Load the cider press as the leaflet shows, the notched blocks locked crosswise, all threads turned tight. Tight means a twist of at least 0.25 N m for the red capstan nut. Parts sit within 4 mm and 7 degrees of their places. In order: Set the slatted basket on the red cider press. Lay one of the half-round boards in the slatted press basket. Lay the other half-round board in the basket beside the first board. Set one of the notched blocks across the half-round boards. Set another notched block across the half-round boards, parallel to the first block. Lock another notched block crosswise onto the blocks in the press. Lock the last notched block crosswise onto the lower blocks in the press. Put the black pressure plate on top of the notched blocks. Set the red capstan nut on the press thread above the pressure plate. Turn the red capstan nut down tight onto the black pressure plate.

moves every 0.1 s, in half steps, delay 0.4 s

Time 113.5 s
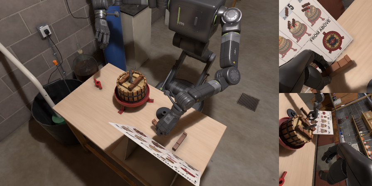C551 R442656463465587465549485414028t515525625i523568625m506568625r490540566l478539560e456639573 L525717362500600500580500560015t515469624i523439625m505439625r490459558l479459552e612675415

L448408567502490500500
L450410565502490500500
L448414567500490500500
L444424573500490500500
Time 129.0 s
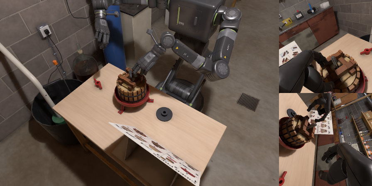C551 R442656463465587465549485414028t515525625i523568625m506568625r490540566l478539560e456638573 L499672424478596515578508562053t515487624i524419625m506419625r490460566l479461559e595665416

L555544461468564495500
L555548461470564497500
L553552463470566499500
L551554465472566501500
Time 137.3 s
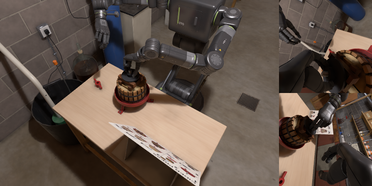C551 R442656463465587465549485414028t515525625i523568625m506568625r490540566l478539560e456638573 L484675427469592474562499421040t515484625i523430625m506429625r490457556l478458551e584653417

Lt500499500i500499500r500500502l500500502
Li500501500r500500502
Li500503500r500500502
Li500505500r500500502l501500501
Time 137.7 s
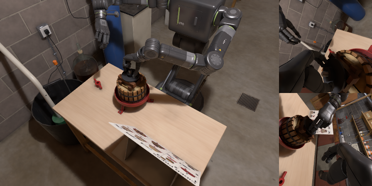C551 R442656463465587465549485414028t515525625i523568625m506568625r490540566l478539560e456638573 L483675427469592474562499421054t515487624i524415625m506420625r490459562l478460556e584653417

Li500505501
Lr500501501
L504498500r500501501l500501501
Li500502500
L504498498
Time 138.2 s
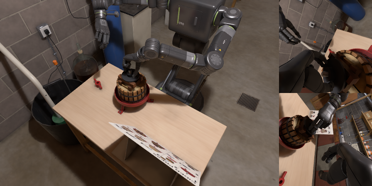C551 R442656463465587465549485414028t515525625i523568625m506568625r490540566l478539560e456638573 L483675427469592474562499421052t515486624i524418625m506420625r490459565l479460558e584653417

hold
L504498500
hold
R502500500t500497500i500503500m500502500 L504496500
R500510498500508498500t500492500i500508500m500508500 L502480500
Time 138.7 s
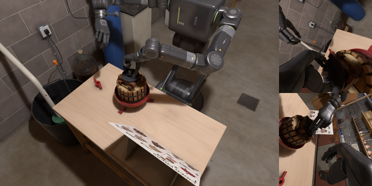C551 R442656463465587465549485414028t515525625i523568625m506568625r490540566l478539560e456638573 L484675427469592474562499421051t515486624i524420625m506420625r490460566l478461560e584653417

R494526498502518494500t500488500i500512500m500512500 L504460500
R488548496502532490500 L514440494500498502500e506466490
R480566492504544486500 L532434483500494504500
R474582487504554482500 L563460462502488506500i500499500
R472592485505560478500 L591496444504484508500
R470600487503564476500 L606522435504480510500
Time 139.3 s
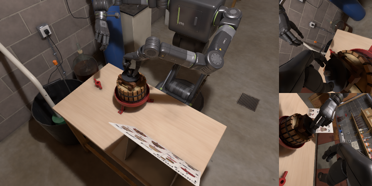C551 R442659463465588467544485411042t515518625i524575625m506576625r490540566l478539560e456638573 L484671427469592474562499421051t515486624i524421625m506420625r490460566l478461560e584651417

R468600487503564476500 L608524435502480512500
R466596491501564476500 L606526437500480510500
R466594491501564476500 L604526438500482508500e620524493
R466596491499566474500 L599524440502482508500e616518501
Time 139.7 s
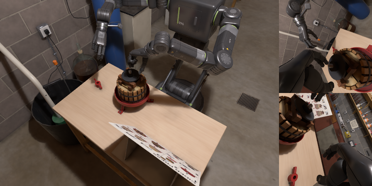C551 R436675461467593482509484402052t515513625i523580625m506581625r490540566l478539560e456642570 L494664420468591473567502426051t515486624i524420625m506420625r490460566l478461560e595650411

R466594489499564474500 L589522446502484508500e604514507
R468588491499558476500 L569516458500486506500
R474576493498550480500e507530454 L545510473500490504500
R480554498498538486500 L522502489
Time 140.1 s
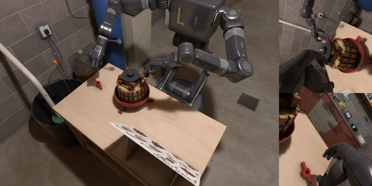C551 R430695459479598496463488408053t515513625i523580625m506581625r490540566l478539560e456649562 L515669407465588468576508436051t515486624i524420625m506420625r490460566l478461560e620657407

R486536500498526490500
R494516500
R500504500500504500500
hold
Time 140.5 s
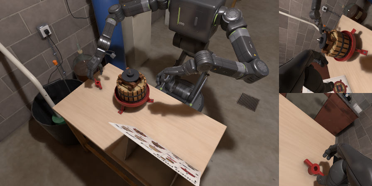C551 R424714458496600500428497430053t515513625i523580625m506581625r490540566l478539560e457657553 L530673398464587465582512444051t515486624i524420625m506420625r490460566l478461560e637659409

R502496502500500500500 L502498500
hold
hold
R502496500
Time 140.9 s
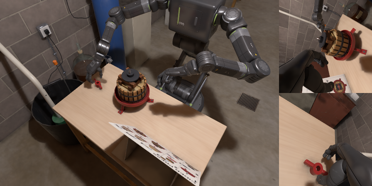C551 R422719457500600500420500439053t515513625i523580625m506581625r490540566l478539560e457659550 L531673397464587465582512444051t515486624i524420625m506420625r490460566l478461560e638659409

hold
L500498502
R502496500
hold
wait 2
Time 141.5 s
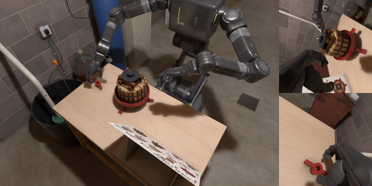C551 R422719457500600500420500439053t515513625i523580625m506581625r490540566l478539560e457659550 L531673397464587465582512444051t515486624i524420625m506420625r490460566l478461560e638659409

R502512500t500501500i500499500m500498500
R502528502
R502540502
R502542502t500503500i500498500m500498500
R504538500t500505500i500495500m500495500
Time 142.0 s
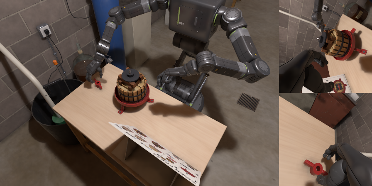C551 R422719457500600500420500439052t515513625i523580625m506581625r490540566l478539560e457659550 L530673397464587465582512444051t515486624i524420625m506420625r490460566l478461560e638659409

R502530502t500505500 L502498502
R502516502t500505500i500495500m500495500
Rt500504500i500495500m500495500
Rt500504500i500495500m500495500
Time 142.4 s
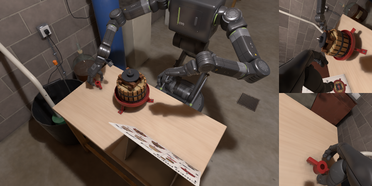C551 R422727457500600500421500439048t515515625i523579625m506578625r490540566l479539560e458662549 L530673397464587465582512444051t515486624i524420625m506420625r490460566l478461560e638659409

Rt500504500i500495500m500495500
Rt500501500i500495500m500501500
Rt500505499i500498499m500498499
Rt501515496i499494498m500493497r500501498l500501498
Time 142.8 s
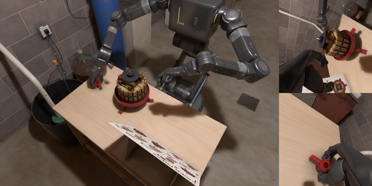C551 R422730457500600500420500439036t515521625i523572625m506571625r490540566l478539560e459664548 L530673397464587465582512444051t515486624i524420625m506420625r490460566l478461560e638659409

Rt502524493i499490497m500489496r500500497l501500497
Rt501518495i499492498m500492497r500500497l501501497
Ri499491498m499491498r500500497l501501497
Rt501517496r500500497
R500486500r500500497l500500498
R500470500r500500497l500500498
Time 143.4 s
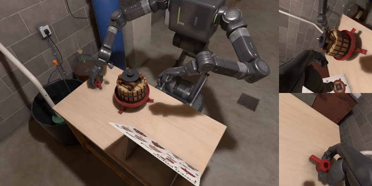C551 R422730457500600500420500439031t515524624i524569625m506570625r490541564l479539558e459664548 L530673397464587465582512444051t515486624i524420625m506420625r490460566l478461560e638659409

R502446498t501519495m500491497l500500498
R508424498500496500500t502521494i499490498m500489496r500501497l500501498e488466508
R520406492500490500500t502524493i499488497m500488496l500501498e488460508
R536394485500480500500t502525493l500501498e488458506
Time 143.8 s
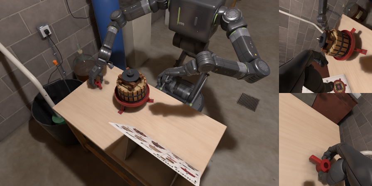C551 R422730457500600500420500439031t515524624i524569625m506570625r490540561l479540555e459664548 L530673397464587465582512444051t515486624i524420625m506420625r490460566l478461560e638659409

R547392477500474500500i498488497r499501499e490462500
R553390475500472500500m500488495e490462494
R555390473500472500500e492462488
R557392471500470500500m500487495r500501499e494462482
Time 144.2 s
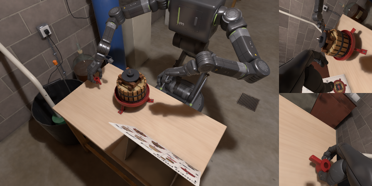C551 R424717457500600500422500437030t515524624i524569625m506570625r490541558l479541552e457658550 L530673397464587465582512444051t515486624i524420625m506420625r490460566l478461560e638659409

R563398470500470500500
R571404468500470500500
R579412462500470498500
R583420458500470498500
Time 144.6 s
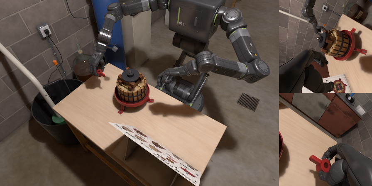C551 R434696452500600500435500424030t515524624i524569625m506570625r490542557l478542551e455651550 L530673397464587465582512444051t515486624i524420625m506420625r490460566l478461560e638659409

R589430456500470500500
R595436454500470500500
R599444452500470500500e513472438
R599448452500470500500e518472434
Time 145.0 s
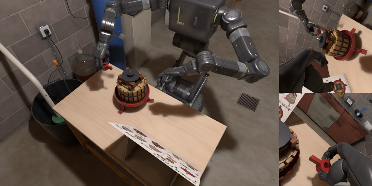C551 R447677445500600500453500412030t515524624i524569625m507569625r490542556l478542551e455644544 L530673397464587465582512444051t515486624i524420625m506420625r490460566l478461560e638659409

R595456454500472500500e522478435
R585472460500476498500e521486442
R563492472500482498500
R532516487
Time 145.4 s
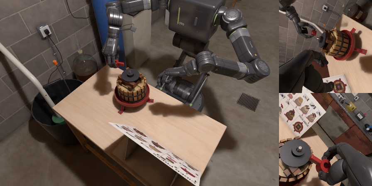C551 R466665435500600500472500404030t515524624i524569625m507569625r490542556l478542551e457639532 L530673397464587465582512444051t515486624i524420625m506420625r490460566l478461560e638659409

R508522498
hold
hold
hold
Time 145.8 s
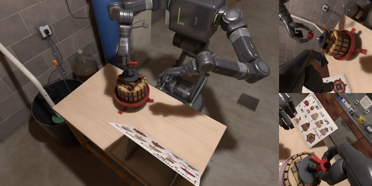C551 R483659427501600501489501401030t515524624i524569625m507569625r490542556l478542551e461636521 L531673397464587465582512444051t515486624i524420625m506420625r490460566l478461560e638659409

hold
hold
hold
R498498504
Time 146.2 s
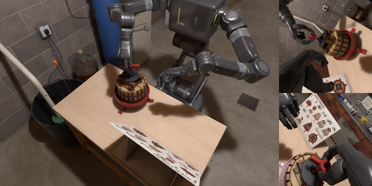C551 R484662426501600501490501400030t515524624i524569625m507569625r490542556l478542551e461638521 L530673397464587465582512444051t515486624i524420625m506420625r490460566l478461560e638659409

hold
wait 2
R504502502498500504500t503525492r500501500
R506506502498500508500
R504510504
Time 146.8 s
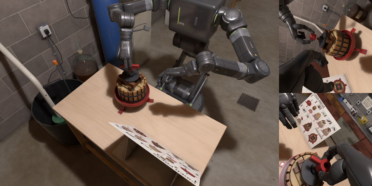C551 R483663426501600501490501401030t515524624i524569625m507569625r490542556l478542551e461638521 L531673397464587465582512444051t515486624i524420625m506420625r490460566l478461560e638659409

R502508504500500504500
R500508502
R500504502
hold
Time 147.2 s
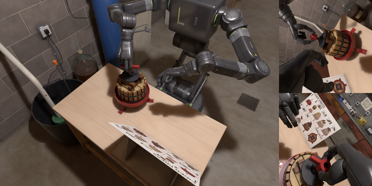C551 R484664426498600500490500401030t515524624i524569625m507569625r490543556l478542551e461638521 L531673397464587465582512444051t515486624i524420625m506420625r490460566l478461560e638659409

R502498504
hold
hold
R502496502500516504500t502522494i499489497m499488496
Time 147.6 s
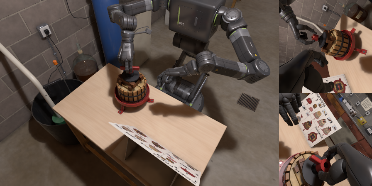C551 R484666426497600500490500401030t516524624i524569625m507570625r490543556l478542551e461639522 L531673397464587466582512444051t515486624i524420625m506420625r490460566l478461560e638659409

R502496502502534506500t502520494m499489496
R502498502502562504500i499490497
R500498502502584502500t502518495m500490496
R500498500500598502500i498491498e533480439
R500498500500598500500t503519495i498490497m500489496
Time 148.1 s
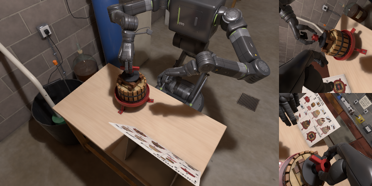C551 R484666426495600500483499401030t515524624i524569625m506570625r490543556l478542551e461639521 L530673397464587466582512444051t515486624i524420625m506420625r490460566l478461560e638659409

R500496500500584500500t503521494i498489497m499488496
R500496502500564502500t503522494e535482453
R500496502500536502500t503523493
Ri499488497
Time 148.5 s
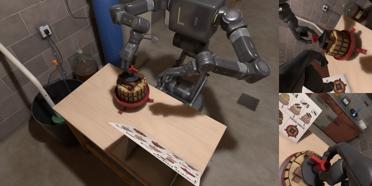C551 R484666426495600504432500427030t515524624i524569625m506570625r490543556l478542551e465636513 L531673397464587465582512444051t515486624i524420625m506420625r490460566l478461560e638659409

hold
hold
hold
R500498504t501512498i499494499m500494498
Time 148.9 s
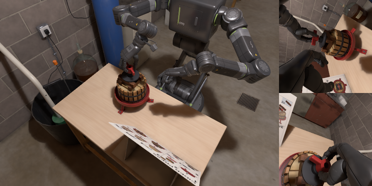C551 R484666426497600505410499457030t515524624i524569625m506570625r490543556l478542551e472633504 L531673397464587466582512444051t515486624i524420625m506420625r490460566l478461560e638659409

Rt499500500i499500500m500499500
Rt500499500i500501500m500501500
Rt500499500i500501500m500502500
Rt500499500i500502500m500502500
Rt500498500i500503500m500502500
Rt500494500i500507500m500505500r500498503l500499501
R500498502i500505500r500499503l501498505
Rr500498506l500499504
Rt500499500r500500504l500499503
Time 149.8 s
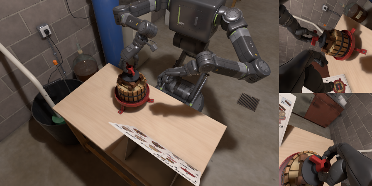C551 R484666426497600505410499457036t515522624i524572625m506573626r490543556l478542551e472633504 L531673397464587465582512444051t515486624i524420625m506420625r490460566l478461560e638659409

R500488502r500500504l500500502e500482500
R500470502r500500502e502462500
R500454506490494504500r500500502l500500502e492458516
R502446508474478511500r500500502
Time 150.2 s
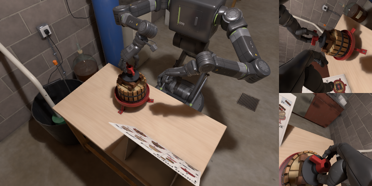C551 R484666426497600505410499457046t515516624i524577625m506577626r490541561l478540555e472633503 L531673397464587466582512444051t515486624i524420625m506420625r490460566l478461560e638659409

R502450512460464519500l500500502
R502458514449456525500r500499501
R502468512449456525500r500499501l501500501
R502478510460464519500
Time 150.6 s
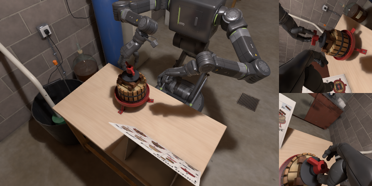C551 R484660426495600500411495454046t515516624i524577625m506577626r490541564l478540557e471628505 L531673397464587466582512444051t515486624i524420625m506420625r490460566l478461560e638659409

R502484506474478511500
R502492504488490506500
hold
hold
